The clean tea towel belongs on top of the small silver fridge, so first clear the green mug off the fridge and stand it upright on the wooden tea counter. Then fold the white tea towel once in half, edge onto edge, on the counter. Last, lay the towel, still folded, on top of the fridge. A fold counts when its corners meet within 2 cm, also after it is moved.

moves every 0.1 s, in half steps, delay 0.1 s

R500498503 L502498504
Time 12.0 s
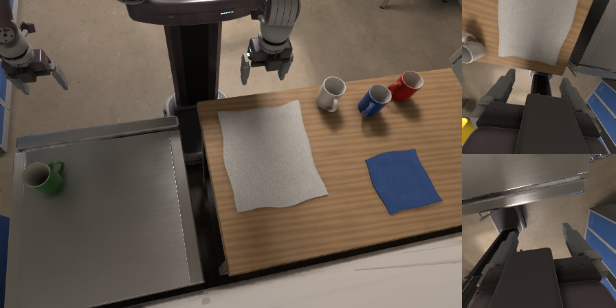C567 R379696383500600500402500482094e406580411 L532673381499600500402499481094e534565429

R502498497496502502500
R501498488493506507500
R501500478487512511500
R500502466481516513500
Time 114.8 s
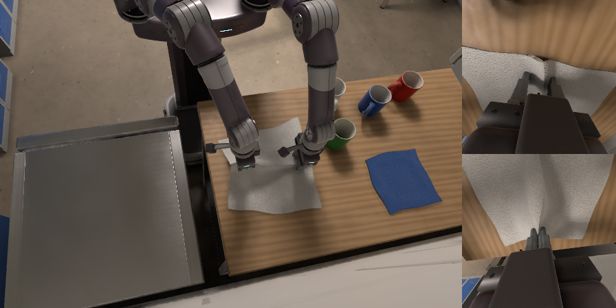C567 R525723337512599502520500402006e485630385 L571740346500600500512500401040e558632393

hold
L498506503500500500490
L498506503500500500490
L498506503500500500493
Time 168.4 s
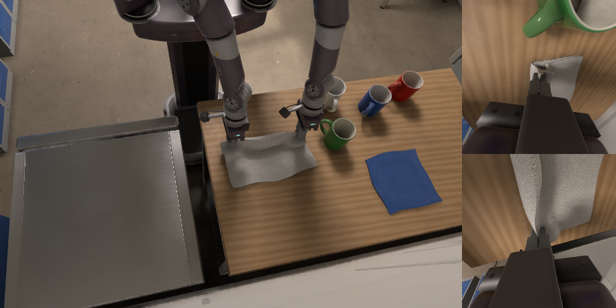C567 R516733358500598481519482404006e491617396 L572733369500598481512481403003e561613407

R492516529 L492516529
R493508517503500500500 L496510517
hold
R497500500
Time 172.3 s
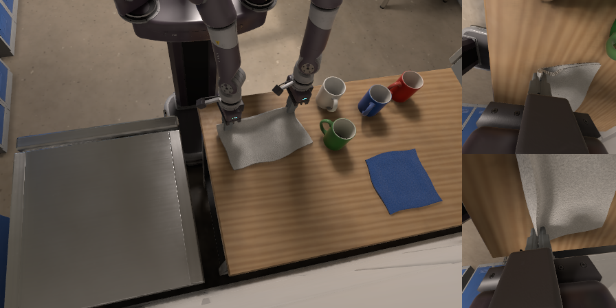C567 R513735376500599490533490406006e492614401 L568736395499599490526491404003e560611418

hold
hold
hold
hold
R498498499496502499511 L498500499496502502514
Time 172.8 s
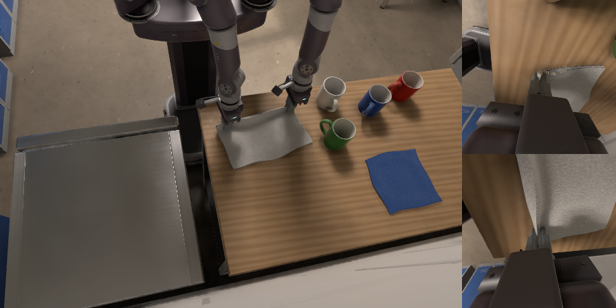C567 R513735376500600490534491406006e492615401 L568736395499600490526491404003e560611418

R500500497493502500527 L497502498493502507530
R500500497487500498500 L496502499491500509500
R502498501485500494513e505498513 L493504500489502509513
R501496506486500492500 L493502500484502508500
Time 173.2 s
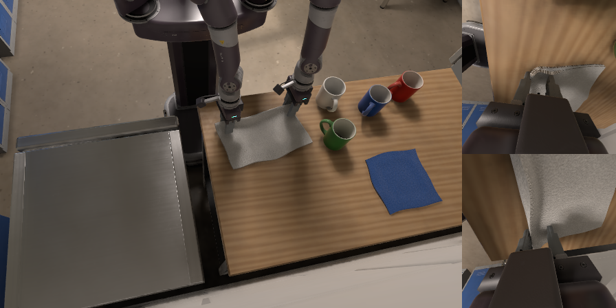C567 R513736375501599483533483407045e493615402 L567737395494599485526487404045e560614423

R501496506489500495504 L494498498483502507504
R499496504491500496500 L494494501482502504500
R496498502494500498500 L494494501484502501500
R497498500
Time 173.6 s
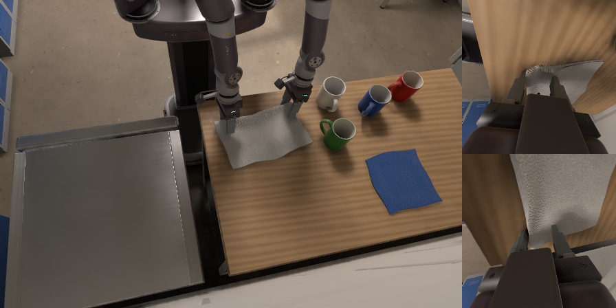C567 R513735376505597475532475409050e491615407 L566737395489595472525475406050e556619435

hold
L500498500
hold
R498498503498500499500
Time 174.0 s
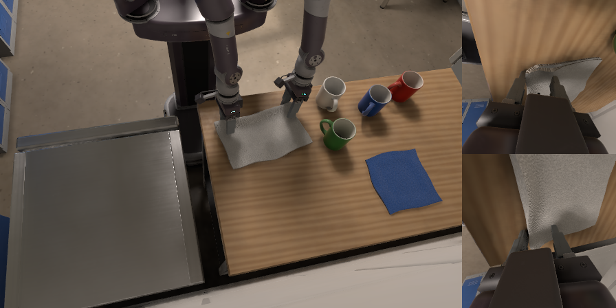C567 R514735376505597475532475409050e491615407 L566737394489595471525475407050e556619436

hold
hold
L498496503
hold
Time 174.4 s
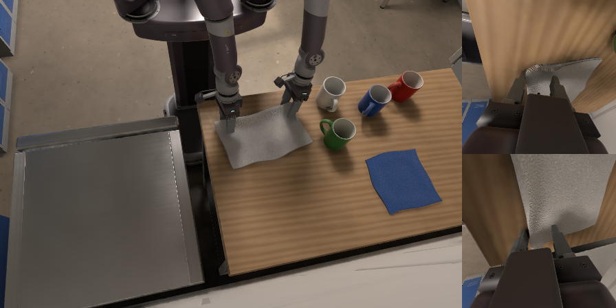C567 R513735376505596474532474409050e490616408 L566737395489595471525475407050e556619436

hold
hold
R497496500496500499506 L496498502496500499507
R497494500494500498500
L497498500497498498500
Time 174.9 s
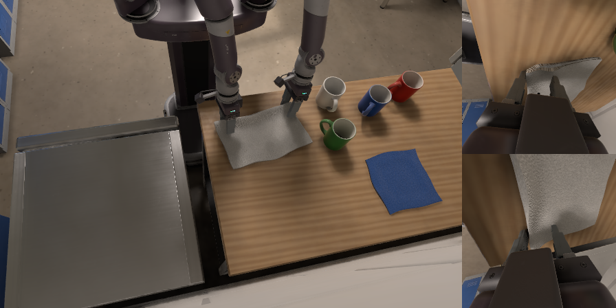C567 R514735375505596473532473409055e490616409 L566737395489595470525474407050e556619437

R496498502 L497498500
L499498502500500500500
hold
hold
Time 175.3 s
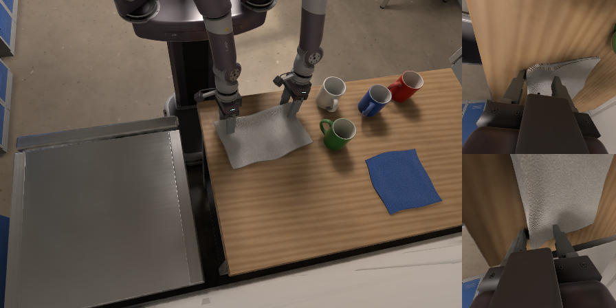C567 R513735376506596472532471410056e489616410 L566737395490594469526472407057e555619438

hold
R498500499500498500493 L498498499500500500492e507498490
R500502497500498500482 L499498494500502500481e510498485
R501502496e500502500 L502500494e509498487
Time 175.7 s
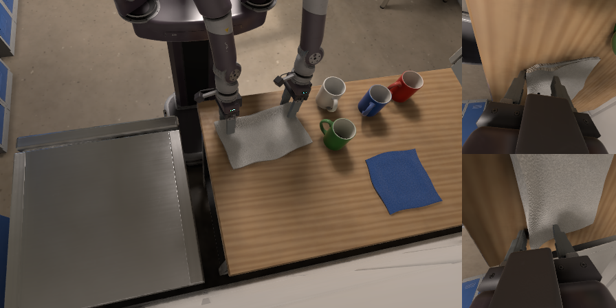C567 R513735375506596472532471410040e489616409 L566737394489595469526473407038e556619436

R500502497503500500486e496504502 L501500496499500502486e509500491
R497500500 L497500500e506500495
R496500502503500500487 L498500503499500502487
R495500507 L497500505
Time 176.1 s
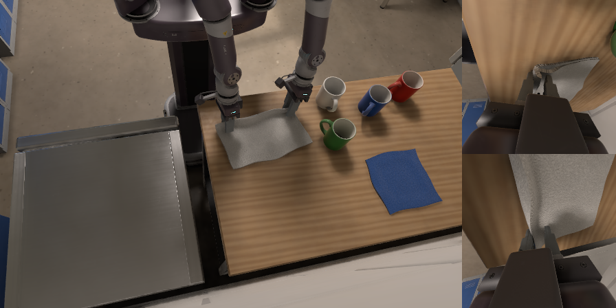C567 R514735375506596473532473409012e489617408 L567737393488594469525473407012e558619435

R495500507502500501489 L497500505499500502494
R495500507 L495498507499500502494e504496498
R496500509 L494498508e505494496
L495496507e502496497
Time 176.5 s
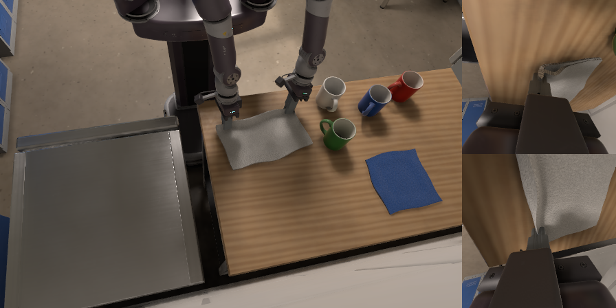C567 R513736376505597474533474409002e489617409 L566737394487594468526472407003e558619435

R498496503e499500502 Le501496498
hold
hold
hold
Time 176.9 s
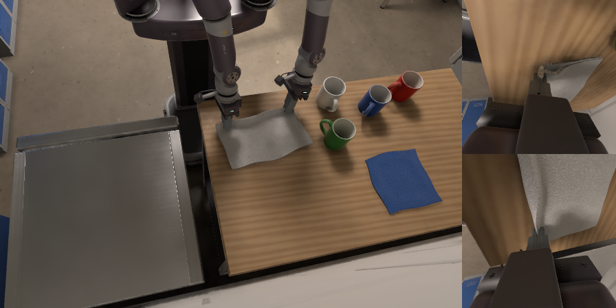C567 R513736376505596474533474409002e489617409 L566737395487594468526472407003e558618434

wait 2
L500496500
hold
R497498500 L497498500
hold
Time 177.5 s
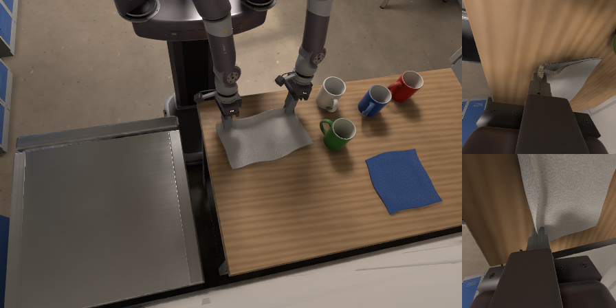C567 R513736376505596474533474409002e489617409 L566737395487594468526472407003e559618434

hold
R497484500 L498484499501500498500
R498470496502502501500 L500470497503500500500
R498456489 L499458492
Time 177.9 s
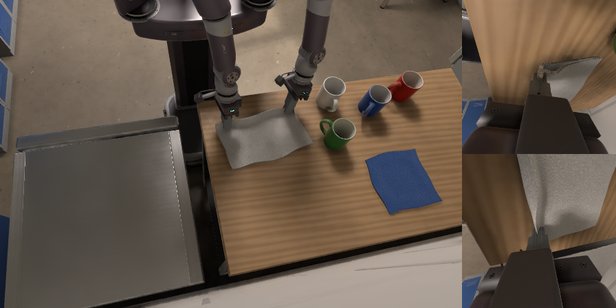C567 R513733376505597474533474409002e489613409 L566735394488594469526473407003e558615434

R498448482500502503500 L497448483503502500500
R497440473499502504500 L497440473
R495436469498502503500e479462502 L497436466500502500500
R494434467498504503500 L495432462498502499500
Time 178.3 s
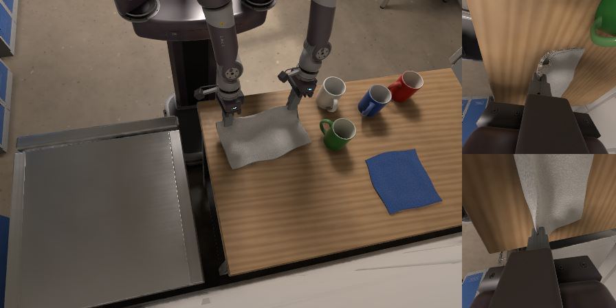C567 R513723372503597475532475408002e488606407 L566725390488595470525474407003e558607432

R493432465498504503500 L492432463500502497500
R491434461497504505500 L490434459500502497500
R487438459495504504500 L487438456498502499500
R481440457495504504500 L482440456497504498500
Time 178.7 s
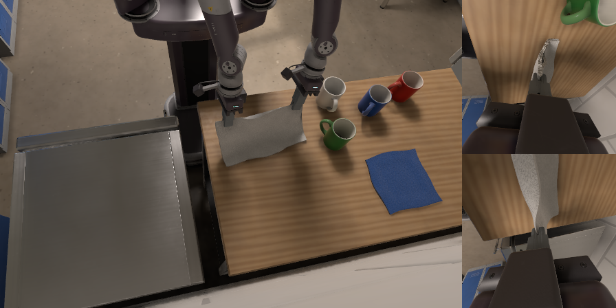C567 R512709364500596473530474408002e482598409 L565711381489595470523473407003e555596430

R476442458495504504500 L478442455497504498500
R473446461492506504500 L476446454495502497500
R474452464492506504500 L476454458495502497500
R478464472 L480464469
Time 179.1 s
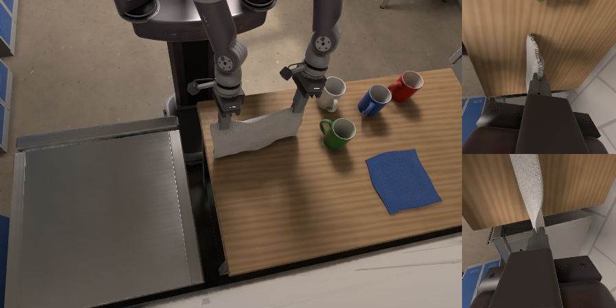C567 R506695354496595469527471408002e475592410 L561697370490594467520469407003e549588430

R486476482496502502500 L485476480497502500500
L493488490
R498496499
hold
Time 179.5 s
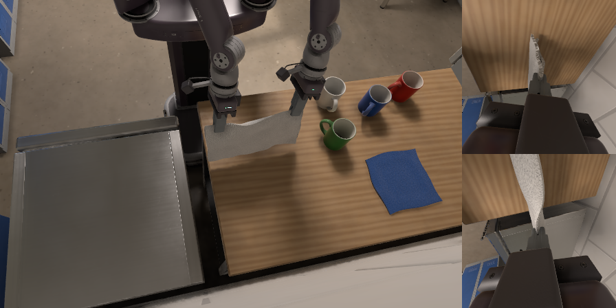C567 R504691350495594467526469409002e474591410 L558693365490594466519468407003e548587429

R499498502
hold
hold
hold
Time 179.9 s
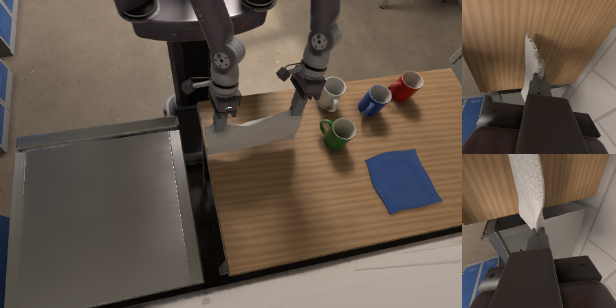C567 R504691350495594467526469409002e474591410 L558693365490593466519468407003e548587429

hold
hold
hold
hold
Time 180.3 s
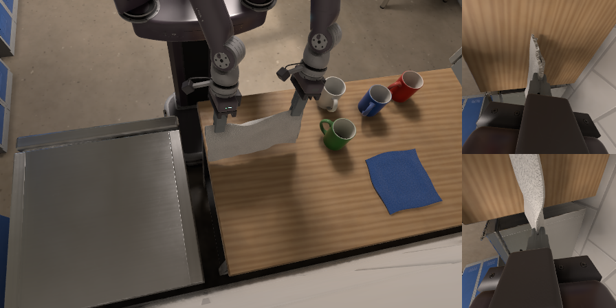C567 R504691350495594467526469409002e474591410 L558693365490593466519468407003e548587429

hold
hold
hold
hold
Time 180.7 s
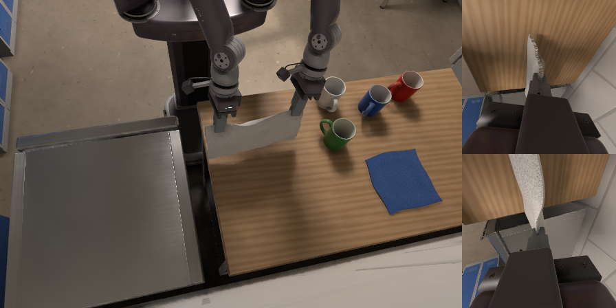C567 R504691350495594467526469409002e474591410 L558693365490593466519468407003e548587429

hold
hold
hold
hold
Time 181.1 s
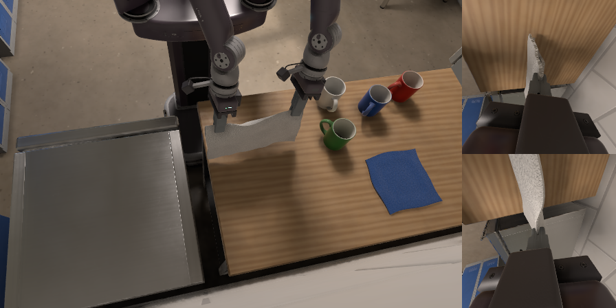C567 R504691350495594467526469409002e474591410 L558693365490593466519468407003e548587429

hold
hold
hold
hold
